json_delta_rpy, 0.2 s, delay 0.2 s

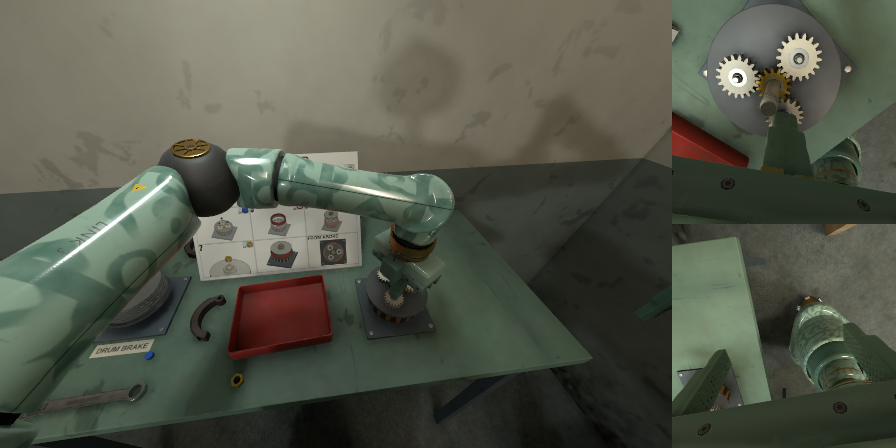R 318 -356 234, 0 -1 -100, -92 -38 1, 110. L 445 -59 99, 0 1 -100, -69 -73 0, 0. Base. Camera 174 14 484, 76 13 -64, 17 -99 0

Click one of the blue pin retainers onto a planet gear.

{"left": {"position": {"x": 0.0, "y": -0.3, "z": -5.7}}}
